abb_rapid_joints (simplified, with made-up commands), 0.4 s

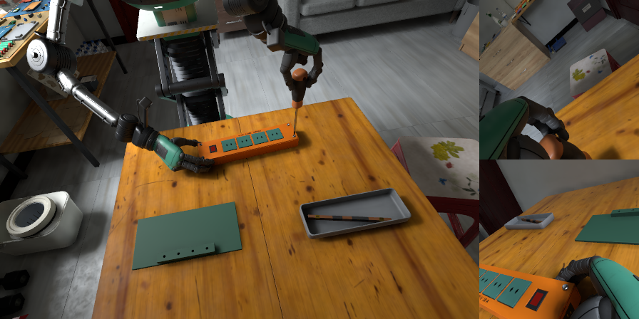R joints 40 35 -65 85 103 -19 4, 475 31 705, -24 80 -55, 96 27 -1, 68, tips 15 7 125, 24 91 125, 6 90 125, -10 43 56, -22 42 51. L joints 114 45 -116 99 80 -109 144, 489 297 902, -8 4 -100, 10 -99 -4, 23, tips 16 -29 124, 24 -65 125, 6 -68 126, -10 -43 56, -21 -38 54. Torso joints 218. Base. Camera 969 127 1237, -64 1 -77, 13 99 -10
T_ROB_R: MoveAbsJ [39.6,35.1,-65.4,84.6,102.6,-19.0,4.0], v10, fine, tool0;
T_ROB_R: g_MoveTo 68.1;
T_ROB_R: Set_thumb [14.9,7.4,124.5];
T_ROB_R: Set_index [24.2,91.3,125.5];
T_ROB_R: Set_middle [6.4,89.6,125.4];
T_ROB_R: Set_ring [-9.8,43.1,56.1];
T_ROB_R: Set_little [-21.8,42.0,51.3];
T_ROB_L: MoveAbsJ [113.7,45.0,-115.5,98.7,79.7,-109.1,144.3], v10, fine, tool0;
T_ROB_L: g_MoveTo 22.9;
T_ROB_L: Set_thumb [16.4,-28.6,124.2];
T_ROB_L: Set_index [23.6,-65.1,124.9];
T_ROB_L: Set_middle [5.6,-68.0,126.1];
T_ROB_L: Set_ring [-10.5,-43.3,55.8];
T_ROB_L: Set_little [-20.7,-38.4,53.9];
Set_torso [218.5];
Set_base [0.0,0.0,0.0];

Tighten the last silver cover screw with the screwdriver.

T_ROB_R: MoveAbsJ [39.6,35.0,-65.3,84.5,102.8,-19.3,3.7], v10, fine, tool0;
T_ROB_R: g_MoveTo 53.1;
T_ROB_R: Set_thumb [15.8,36.3,120.5];
T_ROB_R: Set_index [22.8,75.6,125.3];
T_ROB_R: Set_middle [6.8,73.6,123.4];
T_ROB_R: Set_ring [-10.0,42.5,55.7];
T_ROB_R: Set_little [-21.4,41.9,51.3];
T_ROB_L: MoveAbsJ [113.5,45.0,-115.6,98.7,79.5,-109.0,143.4], v10, fine, tool0;
T_ROB_L: g_MoveTo 8.1;
T_ROB_L: Set_thumb [16.9,-54.4,115.1];
T_ROB_L: Set_index [21.6,-53.6,120.9];
T_ROB_L: Set_middle [5.7,-52.2,119.9];
T_ROB_L: Set_ring [-10.6,-43.4,55.5];
T_ROB_L: Set_little [-19.8,-38.4,54.0];
